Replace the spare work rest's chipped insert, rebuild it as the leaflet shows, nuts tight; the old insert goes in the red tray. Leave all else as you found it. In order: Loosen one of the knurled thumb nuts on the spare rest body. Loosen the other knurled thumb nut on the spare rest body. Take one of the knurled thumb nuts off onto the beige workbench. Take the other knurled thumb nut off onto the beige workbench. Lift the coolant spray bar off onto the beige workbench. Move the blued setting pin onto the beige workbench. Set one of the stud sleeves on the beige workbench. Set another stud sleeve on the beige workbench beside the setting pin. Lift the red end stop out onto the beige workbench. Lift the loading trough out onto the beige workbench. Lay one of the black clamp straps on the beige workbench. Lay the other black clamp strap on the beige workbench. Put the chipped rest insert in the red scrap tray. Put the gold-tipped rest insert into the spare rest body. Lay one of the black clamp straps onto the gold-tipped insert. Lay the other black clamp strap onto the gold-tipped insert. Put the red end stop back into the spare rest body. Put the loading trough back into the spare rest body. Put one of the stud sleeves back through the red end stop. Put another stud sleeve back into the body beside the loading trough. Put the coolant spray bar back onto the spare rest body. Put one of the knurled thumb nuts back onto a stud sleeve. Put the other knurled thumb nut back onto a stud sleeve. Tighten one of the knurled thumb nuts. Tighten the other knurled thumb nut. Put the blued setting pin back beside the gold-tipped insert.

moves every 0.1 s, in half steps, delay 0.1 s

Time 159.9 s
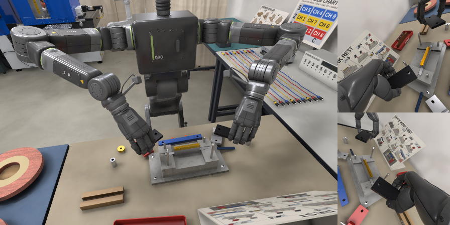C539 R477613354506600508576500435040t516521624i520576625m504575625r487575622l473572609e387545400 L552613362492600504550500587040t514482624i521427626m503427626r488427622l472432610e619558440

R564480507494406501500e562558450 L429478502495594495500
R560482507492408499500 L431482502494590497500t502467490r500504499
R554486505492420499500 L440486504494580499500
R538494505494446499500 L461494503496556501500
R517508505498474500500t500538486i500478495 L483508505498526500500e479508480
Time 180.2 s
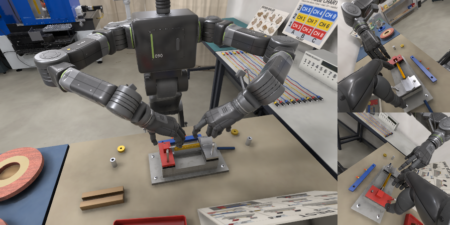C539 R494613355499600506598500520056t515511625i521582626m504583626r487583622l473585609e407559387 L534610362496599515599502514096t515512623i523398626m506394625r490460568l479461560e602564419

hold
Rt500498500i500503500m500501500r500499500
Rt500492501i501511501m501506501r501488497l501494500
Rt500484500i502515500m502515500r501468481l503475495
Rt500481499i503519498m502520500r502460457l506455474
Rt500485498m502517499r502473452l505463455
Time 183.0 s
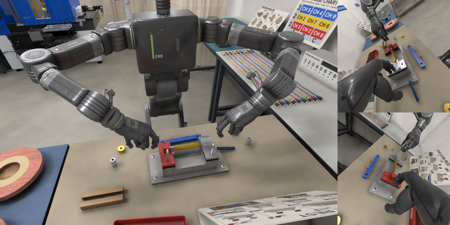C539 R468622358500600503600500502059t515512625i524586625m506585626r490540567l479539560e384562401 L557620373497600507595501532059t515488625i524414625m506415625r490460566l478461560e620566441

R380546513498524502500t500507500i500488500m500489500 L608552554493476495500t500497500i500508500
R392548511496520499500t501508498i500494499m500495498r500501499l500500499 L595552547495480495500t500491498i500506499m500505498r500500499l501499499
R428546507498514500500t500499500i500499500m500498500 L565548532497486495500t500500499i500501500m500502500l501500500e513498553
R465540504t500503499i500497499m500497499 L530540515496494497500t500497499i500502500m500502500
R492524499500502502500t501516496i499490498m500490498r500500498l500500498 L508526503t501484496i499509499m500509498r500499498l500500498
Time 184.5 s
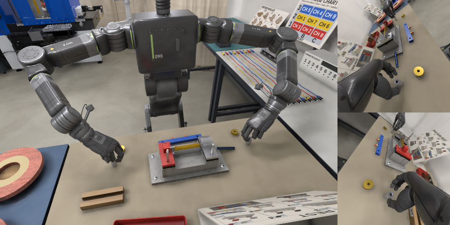C539 R440643361500600500598500482031t515524624i524570625m506570625r490540566l479539559e370568418 L583643385500600501586500550032t515476624i524430625m506430626r490460566l478461559e628570464

R500524502 L500524502
hold
hold
hold
Rt500505500i500496500m500495500 Lt500495500i500506500m500506500
Rt500511500i500490500m500489500 Lt500489500i500512500m500511500
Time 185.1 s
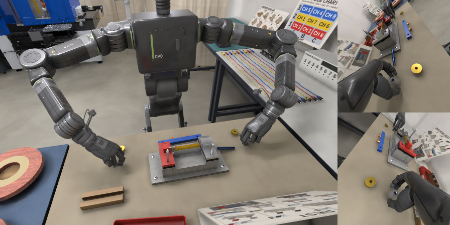C539 R440648361500600500598500482031t515524624i524570625m506570625r490540566l479539559e371570417 L583648385500600500587500550032t515476624i524430625m506430626r490460566l478461559e627572463

Rt500508500i500492500m500492500 Lt501495499i499503499m500503499r500500499
Rt501505499i499498500m500498499 Lt501500500i500502500m500502500r500500499
Rt501511496i499497498m499496497r500500497l500500498 Lt500501500i500501500m500501500r500499500
Rt502518493i498494497m499492496l501500497 Lt500493498i500506499m500506498r500500499l500500499
Rt501517494i499493498m499490496r500500497 Lt501484495i499509497m500509496r500500497l501500497
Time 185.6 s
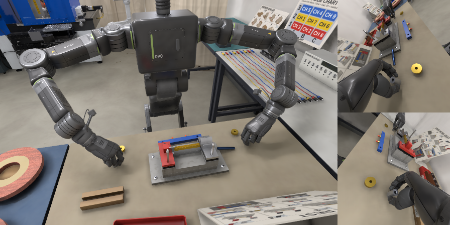C539 R440648361500600500598500482014t516533623i523562625m506563625r490540565l479539559e371570417 L583648385500600500587500550019t515471624i524437626m506437626r490460566l479461559e627572463

Rt500512497i499495499m500491497r500500497l501501497 Lt500500501i500501500m500501500r500500501l501500500
Rt500508498i499496499m500493497r500500497 Lt501494499i499503500m500504499r500499500
Rr500500497l500500498 Lt501486496i499506498m499508497r500499498l500500498
Rt500509497r500500497l500500498 Lt502480493i498509497m499510496r500500497
Ri500497499m500494498l500500498 Lr500500497
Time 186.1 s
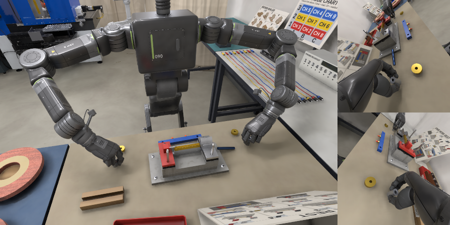C539 R440648361500600500598500482012t516534623i523561624m506562624r490540560l479540555e371570417 L583648385500600500587500550013t515468624i524441625m506439625r490459564l479461558e627572463

Lt502481493i498509497m500510496r500500497l501499498
Rt499511497i500496499m500493498r500501498l500501498 Ll501499498
Li499510497r500500497l500499498
Lt501482494l500500498
Ri499495499m500491497r499501499l500501499 Lr500499497l500500498
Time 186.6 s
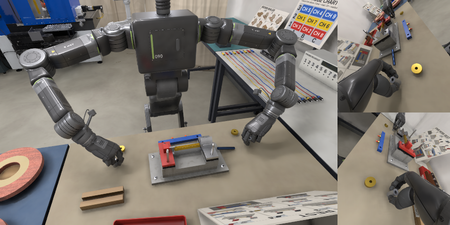C539 R440648361500600500598500482012t515534624i524561624m506563625r490541557l479541552e371570417 L583648385500600500587500550012t516466624i524441625m506440625r490459560l479460554e627572463

hold
hold
R500498500t500512496r500502499 Li498508497r499499499l500499499
hold
hold
hold
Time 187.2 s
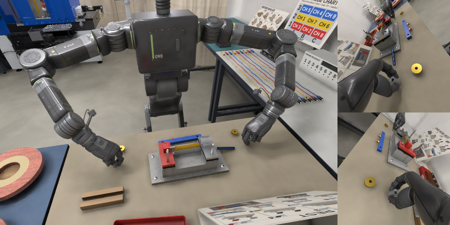C539 R440648361500600500598500482012t515534624i523560625m506562625r490543556l478542551e371570417 L583648385500600500587500550012t515467624i524442625m506440625r490458556l478459551e627572463

R500492500 L500492502
R500484500 L500482500
R502470500 L498468500
R510458500e498482500 L491458494
R538442494e509478483 L467444480
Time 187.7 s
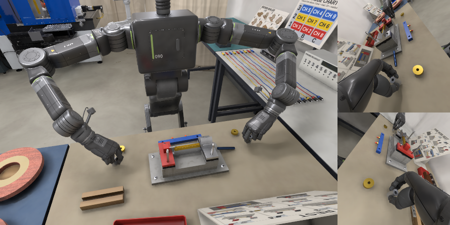C539 R440644360500600500598500482012t515534624i523560625m506562625r490543556l478542551e370569417 L583644385500600500587500550012t515467624i524442625m506440625r490458556l478459551e628571464

R568432486e522478465 L440434463
R593428480e540480446 L419428451
R603428478e547478441 L410428444
R605430478e553476440 L409430443
R605428478e564474436 L409428443
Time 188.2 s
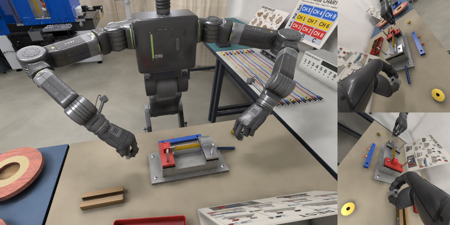C539 R460628356500600500598500482012t515534624i523560625m506562625r490543556l478542551e377563408 L565628374500600500587500550012t515467624i524442625m506440625r490458556l478459551e625568453

R605424478e568470437 L409426443e458472415
R603428482e575468446 L408428445e452470416
R601428481498500498500e576466449 L410428447e447466420
R593436482 L419436451e447472430
R573452487 L438454463e455478445
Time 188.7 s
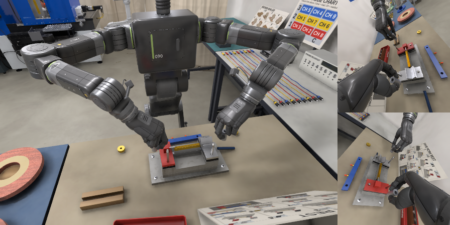C539 R486610350500600500598500482012t515534624i523560625m506562625r490543556l478542551e394556393 L543610360500600501587500550011t515467624i524442625m506440625r490458556l478459551e614561432

R550470493 L457472476
R525494498 L477494490
R508510501 L492508499
L500510502
hold
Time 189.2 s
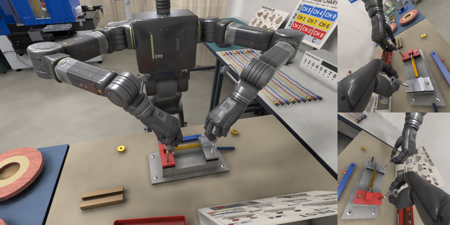C539 R495607348500600500598500482012t515534624i523560625m506562625r490543556l478542551e404553388 L535607355500600501587500550011t515467624i524442625m506440625r490458556l478459551e607558424

hold
hold
R497506506498500498500 L501504506497500504500
R495512507495500495500 L501510508495500507500
R495516507495500495500 L501514506
R497512506 L501510504
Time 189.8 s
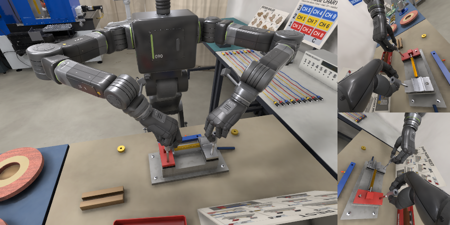C539 R495609349503600498598497482012t515534624i523560625m506562625r490543556l478542551e402554389 L535609355497600498587503550011t515467624i524442625m506440625r490458556l478459551e608560425

R497510504 L500508502
R498508502 L500508502
hold
R500500502
R500498502
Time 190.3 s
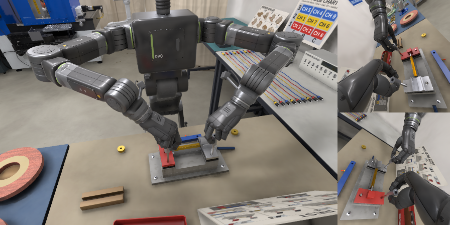C539 R494611349503600497598496482012t515534624i523560625m506562625r490543556l478542551e401556389 L535611355497600498587504550011t515467624i524442625m506440625r490458556l478459551e609562426

hold
hold
R500508502 L500508502
R500520502500500498500 L500520502
R500530502t499511496 L500530502
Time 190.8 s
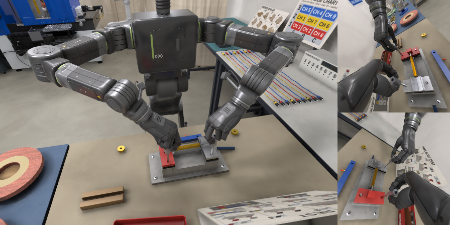C539 R494613349503600497598496482012t515534624i523560625m506562625r490543556l478542551e401556389 L535612356497600498587504550011t515467624i524442625m506440625r490458556l478459551e609562426

R500534502 L500534502
R502536502 L500536502500500502500
R500536502 L500536502
R500532502 L499534504
R500528502e507510497 L499528504
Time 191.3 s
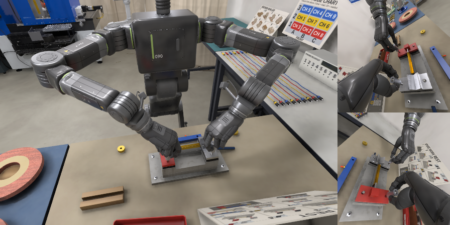C539 R495622349504600498598496482012t514534624i523559624m506562625r490543556l478542551e402561389 L535621355496600498587504550011t515467624i524442625m506440625r490458556l478459551e608567426

R500522502 L500522502
R500516502t500509498i499497499m500493497 L500516502t501487496i499506498m500507497
R500508502t500503499i500499499m500498499 Lt500495499i500502499m500503499
Rt500499500i500501500m500501500 Lt500501500i500499500m500499500
Rt500499500i500502500m500502500 Lt500501500m500499500
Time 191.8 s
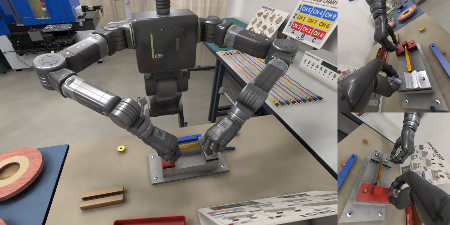C539 R495626349504600498598495482013t514533624i523560624m506562625r490543556l478542551e402563389 L535626355496600498587505550013t515468624i524441625m506439625r490458556l478459551e608570426

R500500502t500498500i500502500m500502500 Lt500502500i500498500m500498500
Rt500498500i500503500m500502500 Lt500502500i500498500m500498500
Rt500494500i500506501m500505500r500499501l500499501 Lt500506500i500493500m500494500r500501501l500501501
Rt501493500i500507501m500506500r500499502 Lt500507500i500491500m500493500r500501504l500501504
Rr500498506l500499504 Ll500501503
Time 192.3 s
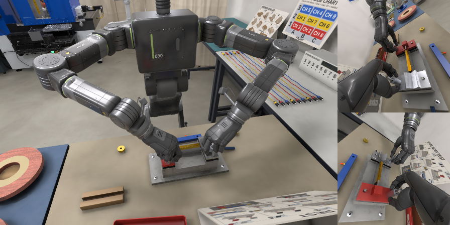C539 R495627349504600498598496482023t514528624i523565625m506567625r490543556l478541551e402563389 L535626355496600498587505550023t515473624i524436625m506434625r490458557l478459552e608570426

Ri500503500r500499504l501499504 Lr500501507l501501506
Rr500499506l501499506 L500498502
Ri500501500r500499505 Lr500501504l501501504
Rt500499501l500499504 Lr500500502
Rl500500502
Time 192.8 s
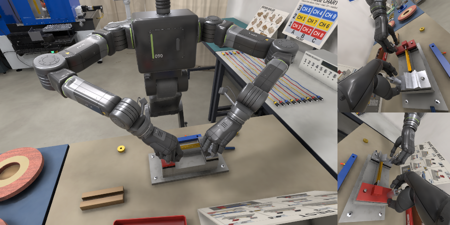C539 R495627349504600498598496482031t514524624i523570625m506571625r490540564l479539558e402563389 L535626355496600498587505550032t515477624i524430625m506430626r490460565l479461559e608570426

Rr500500501
hold
Rt501500500
hold
R500490502
R500474502
R500448502 L500490502
R497420504 L499476504
R477418506e478462512 L492456511500490500500e508468503
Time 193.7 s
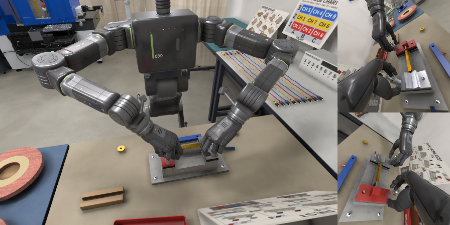C539 R495622349504600497598495482032t515523625i523570625m506571625r490540566l478539559e402561389 L535626355496600498587504550032t515477624i524430625m506430626r490460566l479461559e608569426

R442436506e455472525 L481436525500476498500e506470501
R415466507e441488536 L470444541501462496500t500503500i499497500m500497500e511448508
R411486509502500500500 L460476554501452496500e509466508
R413492507502500502500 L455502557502446498500t500502500
R413500507 L453522561504440501500i500499500
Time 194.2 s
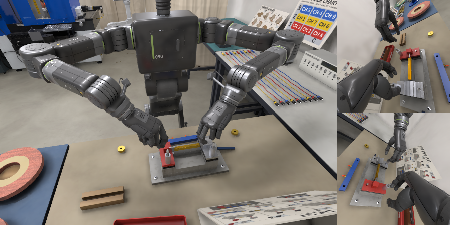C539 R481609350504600497598495482032t515523625i523570625m506571625r490540566l478539559e390556396 L530615362498600497573503568036t515479624i524428625m506428626r490460566l479461559e610560428

R410498506502500502500 L450530564502436498500
R403498507 L447538568502432498500
R393498509504500503500e448504554 L442546575502424498500
R381496509e449500558 L437554580502418498500
R379496509501500504500e453500559 L445568571500428498500
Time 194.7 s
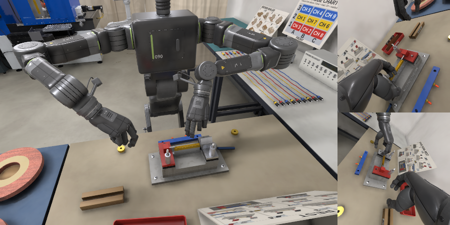C539 R456609351502600499598497482032t515523625i523570625m506571625r490540566l478539559e377558408 L517624379500600500524500597037t515479624i523427625m506427626r490460566l479461559e601567419

R385498508e462500554 L458580555500446498500
R413496507502498502500e473502540 L478574533502468500500
R446496507 L493552515502486500500
R477496504502500502500 L503528507
R493498503 L503510505500498500500
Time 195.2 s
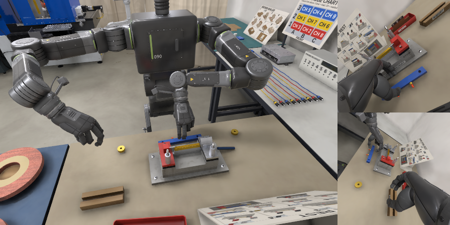C539 R431609353501600500598499483032t515523625i523570625m506571625r490540566l478539559e368559420 L508641391500600500483500599037t515479624i524427625m506427626r490460566l479461559e583583411

hold
R500498502
hold
L502502502
L504514501500498500500
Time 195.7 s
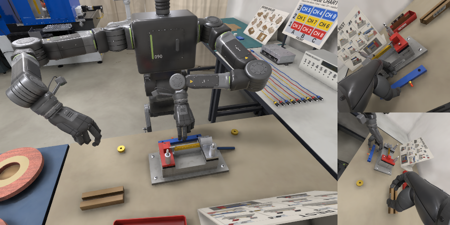C539 R430609353500600500598500482032t515523625i523570625m506571625r490540566l478539559e368559421 L508642391500600500482500598037t515479624i524427625m506427626r490460566l479461559e582585411

L504526501498496500500
L504532503
L501532504
L502528502
L502522502500500500500
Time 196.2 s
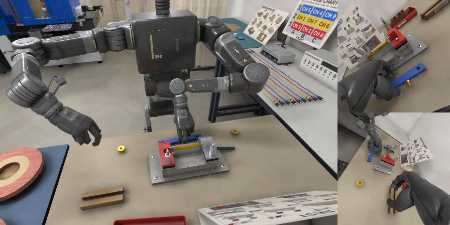C539 R430609353500600500598500482032t515523625i523570625m506571625r490540566l478539559e368559421 L508648391500600500481500598037t515479624i524427625m506427626r490460566l479461559e582588412

L502510502
hold
hold
Lt500496500i500504500m500505499
Lt500490500i500509500m500511499
Lt500489500i500511500m500512500
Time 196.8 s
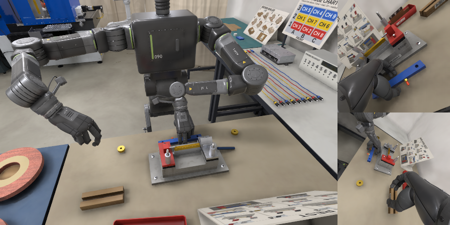C539 R430609353500600500598500482032t515523625i523570625m506571625r490540566l478539559e368559421 L508651391500600500481500598036t515478624i524428625m506428625r490460566l479461559e582590413

Lt500489500i500511500m500510500
Lt501498499i500501499m500501499
Lt501490496i499503498m500503497r500500498l500499498
Lt502481493i498506497m499507496r500500497l501500497
Li499508498l501500497
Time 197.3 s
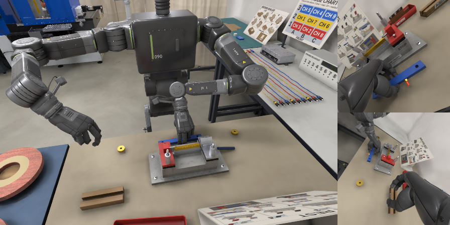C539 R430609353500600500598500482032t515523625i523570625m506571625r490540566l478539559e368559421 L508652391500600500481500598019t515470624i524436625m506436625r490460565l479461559e582590413

Lt502482494i499510497m499510496r500500497l501500497
Lr500500497
Ll500500498
Lr500499497l500500498
hold
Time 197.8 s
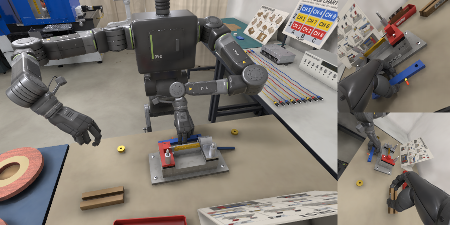C539 R430609353500600500598500482032t515523625i523570625m506571625r490540566l478539559e368559421 L508652391500600500481500598017t515469623i524437625m506437625r490460561l479461555e582590413

Lr500499497l500499498
hold
hold
L504496501r500499499l500499499
hold
hold
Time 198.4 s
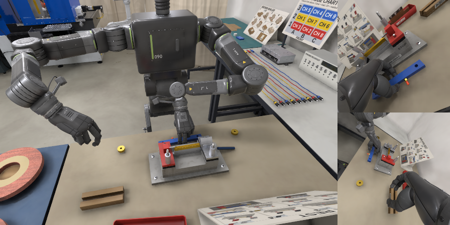C539 R430609353500600500598500482032t515523625i523570625m506571625r490540566l478539559e368559421 L508652391500600500481500598017t515469624i524437625m506437625r490458557l478459552e582590413

Lr499499499l500499499
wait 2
L502484502
L502464502e497478491
L500428498e499460486
L502394490e503442482
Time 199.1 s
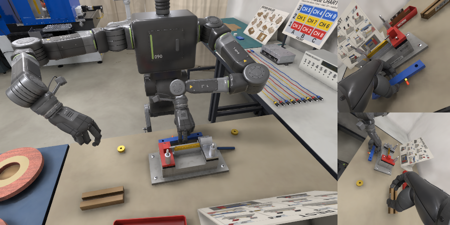C539 R430609353500600500598500482032t515523625i523570625m506571625r490540566l478539559e368558421 L509647391500600500481500598017t515469624i524437625m506437625r489457556l478458551e582588412

L508378469e511430484
L512382441e512428488
L518398412500502500500e515436495
L519418394e511444496
L523432384500502500500t501482494e507454497
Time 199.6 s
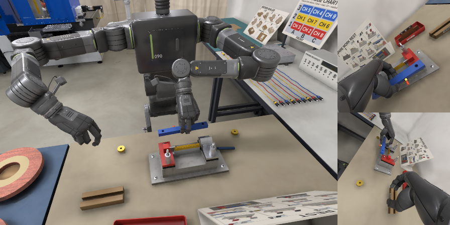C539 R430609353500600500598500482032t515523625i523570625m506571625r490540566l478539559e368558421 L511620377500600500481500598017t515469624i523437625m506437625r489457556l478458551e585572409

L523438384500502500500e495458493
L519450404
L514468431498502500500
L507486463498502502500
L504506487
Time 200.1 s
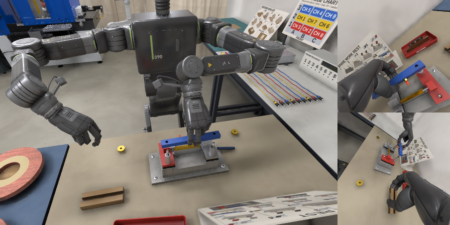C539 R430609353500600500598500482032t515523625i523570625m506571625r490540566l478539559e367559421 L515608352501600500483500599017t515469624i523437625m506437625r489457556l478458551e584564408

L502512500
hold
hold
hold
hold
L502504502
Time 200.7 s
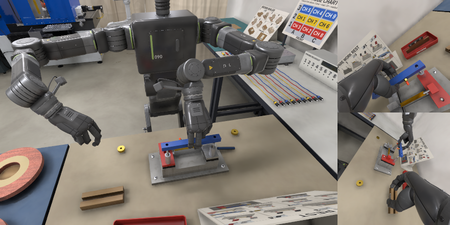C539 R430609353500600500598500482032t515523625i523570625m506571625r490540566l478539559e367559421 L515610351500600500483500599017t515469624i523437625m506437625r489457556l478458551e584565408

L503510505498500500500
L503512505498502500500
L503510505
L502508502
L502506502
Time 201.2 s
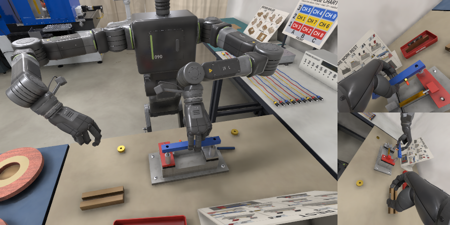C539 R430609353500600500598500482032t515523625i523570625m506571625r490540566l478539559e367559421 L515613351500600499484501599017t515469624i523437625m506437625r489457556l478458551e585566408

L502506502
L502506502
hold
hold
hold
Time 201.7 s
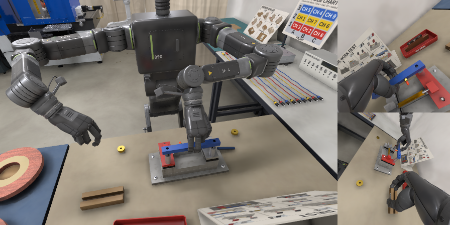C539 R430609353500600500598500482032t515523625i523570625m506571625r490540566l478539559e367559421 L515615351500600499484501599017t515469624i523437625m506437625r489457556l478458551e585568408

L501502504
L501508504
L502514502
L502514502
L502512502
L501510504498500502500
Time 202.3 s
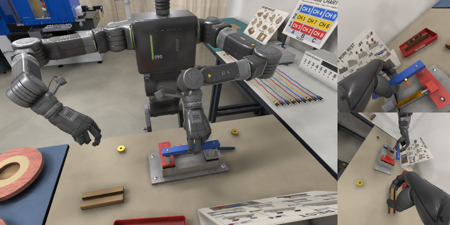C539 R430609353500600500598500482032t515523625i523570625m506571625r490540566l478539559e367559421 L515618351500600499484501599017t515469624i523437625m506437625r489457556l478458551e585569408

L502506502
hold
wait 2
L502500502t500486496i499507498m500507497
Lt500495499i500502499m500502499
Lt500501500i500499500m500499500
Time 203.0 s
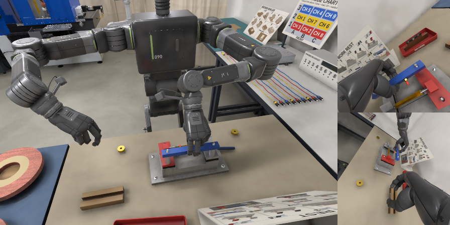C539 R430609353500600500598500482032t515523625i523570625m506571625r490540566l478539559e368559421 L515620351500600498484502599018t514470624i524436625m506437625r489457556l478458551e585570409

Lt500501500i500499500m500499500
Lt500502500i500498500m500498500
Lt500502500i500498500m500498500
Lt500506500i500494500m500494500r500501501l500501501
Lt501506500m500494500r501503503
Li500495500r500502506l501502505
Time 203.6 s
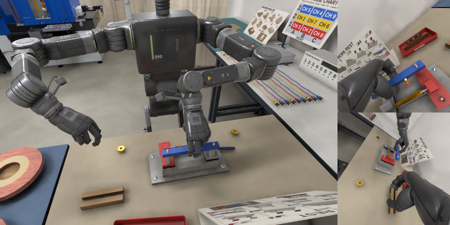C539 R430609353500600500598500482032t515523625i523570625m506571625r490540566l478539559e367559421 L515620351500600498484502599028t514475624i524431625m506432625r490458557l478459551e585571409

Lt500503500r500501504l501501503
Lm500499501r500500503l501501506
Lr500500502
Lr500500502l500501504
Lr500500502
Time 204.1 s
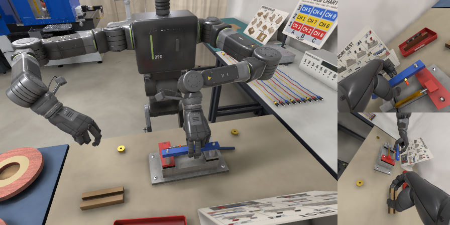C539 R430609353500600500598500482032t515523625i523570625m506571625r490540566l478539559e367559421 L515620351500600498484502599036t515479624i524428625m506428626r490460563l478461558e585570409

Lr500500502
Lr500500502
R505502509500502500500t500495500i500506500m500505500 L504490503r500500502l501500500e496486497
R511512520500504500500t500494500m500506500 L503474505
R523530541500510500500 L512450512
R535552565500518502500 L530428528502504500500
R544566585500524502500 L556434549500506500500t500504501i500496501m500496500
